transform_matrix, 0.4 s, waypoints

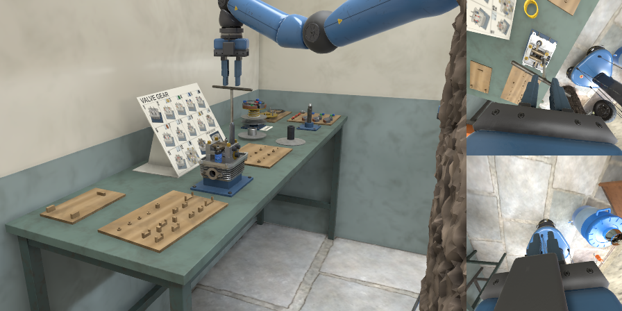R 284 -488 96, 0 0 -100, -81 -58 0, 16. L 728 185 333, 0 0 -100, -86 -51 0, 26. Base. Camera -104 1084 484, 65 -70 -30, -74 -68 0
right matrix: 0.584 -0.812 -0.001 0.284 -0.812 -0.584 0.003 -0.488 -0.003 -0.001 -1.000 0.096; gripper: 0.016
left matrix: 0.508 -0.862 0.000 0.728 -0.862 -0.508 0.003 0.185 -0.002 -0.001 -1.000 0.333; gripper: 0.026
base: 0.000 0.000 0.000

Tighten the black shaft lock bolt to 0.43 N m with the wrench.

right gripper: 0.015
left matrix: 0.967 -0.255 0.004 0.727 -0.255 -0.967 -0.002 0.185 0.004 0.001 -1.000 0.331
